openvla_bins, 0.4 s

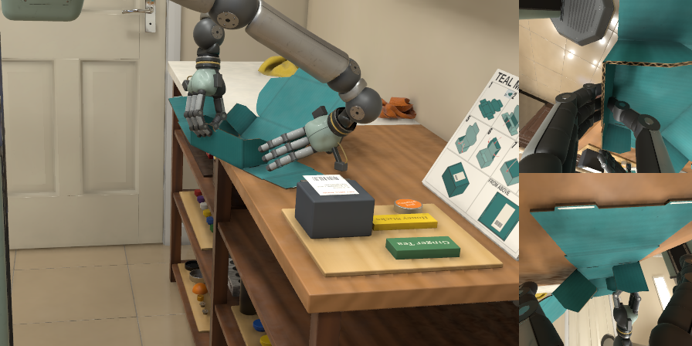R 83 -38 1919, -58 44 68, -73 10 -68, 126, tips 0 -102 125, 23 101 130, 0 102 129, -23 102 129. L -128 -103 2030, -3 100 -3, 80 4 59, 0, tips 0 10 144, 23 -4 145, 0 -5 145, -23 -6 145. Base. Camera 1489, 5 -95 -32

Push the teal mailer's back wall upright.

116 129 162 128 117 123 255 128 128 128 128 128 128 128 128 128 128 128 128 128 128 128 128 128 128 0 128 128 128 128 129 127 128 128 128 128 127 128 128 128 128
